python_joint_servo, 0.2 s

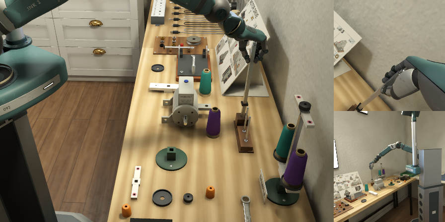R joints -51 54 66 15 8, 533 606 280, 3 17 -98, 71 69 14, 6, tips 15 36 125, 24 57 126, 6 57 125. Torso joints 762. Base. Camera 917 -400 848, -46 65 -60, 81 58 0
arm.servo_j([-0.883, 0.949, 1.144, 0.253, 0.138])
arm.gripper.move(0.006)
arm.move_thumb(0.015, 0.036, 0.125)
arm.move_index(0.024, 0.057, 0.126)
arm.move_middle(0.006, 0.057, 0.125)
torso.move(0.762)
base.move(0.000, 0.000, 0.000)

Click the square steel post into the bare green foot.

arm.servo_j([-0.883, 0.922, 1.132, 0.294, 0.140])
arm.gripper.move(0.000)
arm.move_thumb(0.016, 0.048, 0.121)
arm.move_index(0.023, 0.051, 0.124)
arm.move_middle(0.006, 0.052, 0.123)
